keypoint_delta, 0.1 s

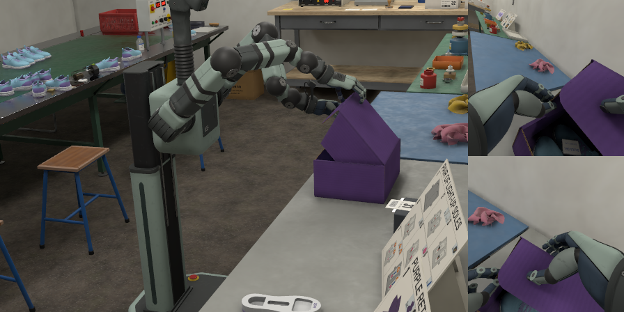R 349 570 2057, 33 89 32, 90 -19 -40, 52, tips 14 6 105, 17 71 106, 3 71 105, -11 71 102. L 345 650 2124, 69 37 -63, -64 -11 -76, 0, tips 13 -33 104, 20 -43 105, 6 -44 105, -8 -36 47. Base. Camera 843, -2 34 94, 100 6 0

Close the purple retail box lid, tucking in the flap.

R508511495503499499495500503t499501500i500500500m500499500r500496500 L500500501500499499500499498t505473485i497508497m498514492r500500500 B500500500
